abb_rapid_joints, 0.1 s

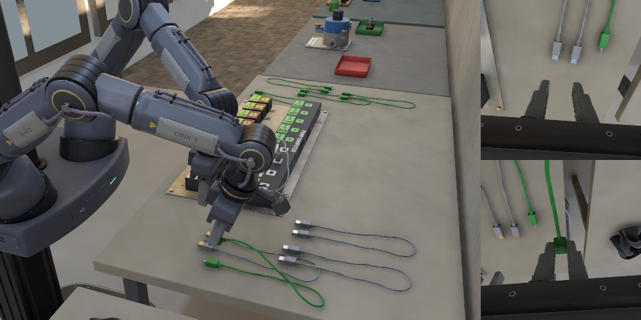R joints -9 58 -8 51 -11 93 9, 563 -173 140, -35 0 -94, 0 -100 0, 15. L joints -35 54 -10 73 -6 69 33, 487 -35 130, -14 0 -99, 1 -100 0, 30. Torso joints 526. Base. Camera 846 -875 754, -27 82 -50, 95 31 0
T_ROB_R: MoveAbsJ [-9.2,58.0,-8.0,51.3,-10.9,93.2,9.0], vmax, fine, tool0;
T_ROB_R: g_MoveTo 14.9;
T_ROB_L: MoveAbsJ [-34.7,54.4,-9.6,73.4,-6.5,69.2,33.0], vmax, fine, tool0;
T_ROB_L: g_MoveTo 29.9;
Set_torso [526.0];
Set_base [0.0,0.0,0.0];

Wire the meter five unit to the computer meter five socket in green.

T_ROB_R: MoveAbsJ [-7.8,54.5,-8.4,49.6,-12.5,87.8,6.0], vmax, fine, tool0;
T_ROB_R: g_MoveTo 0.0;
T_ROB_L: MoveAbsJ [-34.4,66.3,-8.7,60.3,-5.8,70.1,33.7], vmax, fine, tool0;
